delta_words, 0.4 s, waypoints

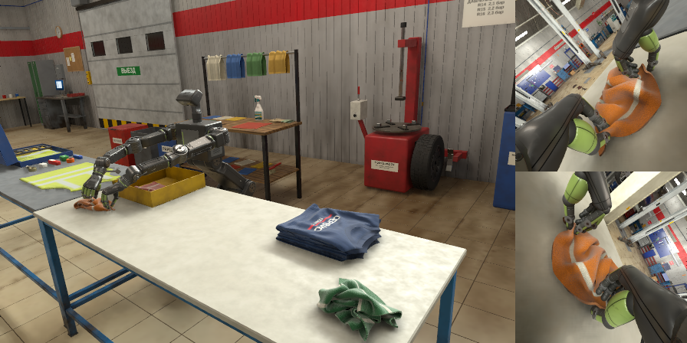R -965 709 1986, -27 96 -7, -5 -8 -100, 19, tips 16 29 124, 21 65 125, 4 60 125, -12 59 122, -28 61 109. L -836 707 1878, -24 97 -9, 91 26 32, 2, tips 15 -33 124, 21 -49 125, 9 -51 127, -12 -47 122, -27 -49 109. Base. Camera 729, -2 29 96, 100 6 0

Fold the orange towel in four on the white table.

R down 2 near 4 tipaway 0 close 13t499507500i500495500m500492500r500490500l500492500 L down 3 tipaway 0 close 2t504464482i497521489m496513493r500500500l500500500 B500500500
